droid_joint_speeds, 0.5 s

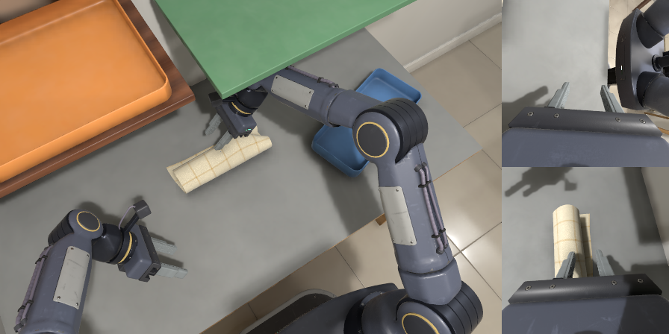R joints -3 57 0 59 18 60 83, 641 -58 74, 8 59 -81, 100 -2 8, 39. L joints 21 34 21 94 0 76 99, 411 164 101, -37 -51 -78, -91 2 42, 60. Torso joints 406. Base. Camera 195 101 916, 36 -21 -91, -52 -85 -1

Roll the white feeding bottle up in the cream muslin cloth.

[-0.02, -0.30, 0.03, 0.47, 0.02, -0.30, -0.10, 0.65, 0.00, 0.00, 0.00, 0.00, 0.00, 0.00, 0.00, 0.46, 0.000, 0.000, 0.000, 0.000]
